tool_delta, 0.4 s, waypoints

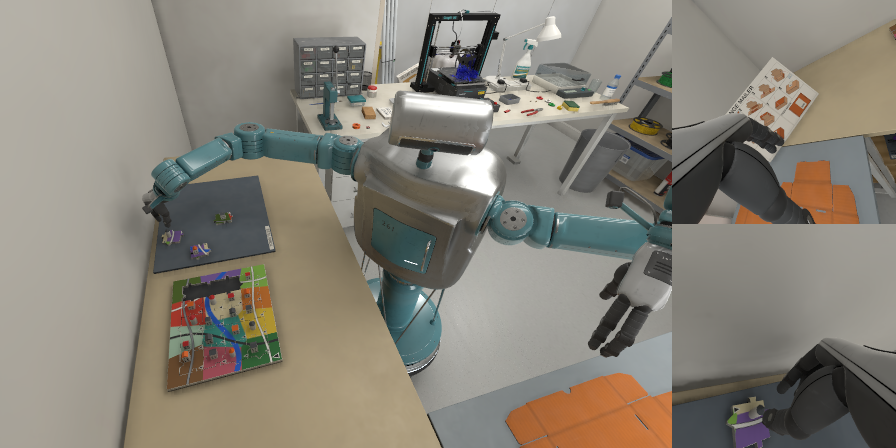R -486 696 742, 0 100 0, -83 0 56, 13, tips 15 27 124, 15 67 125, 6 43 74. L 455 451 292, 0 100 0, 59 0 81, 96, tips 15 12 123, 21 -106 124, 4 -106 125. Base. Camera 1578, 3 68 74, 100 -5 0

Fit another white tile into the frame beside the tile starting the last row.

R499501549500500500500t500500500i500500500m500500500 L500500500 B500500500
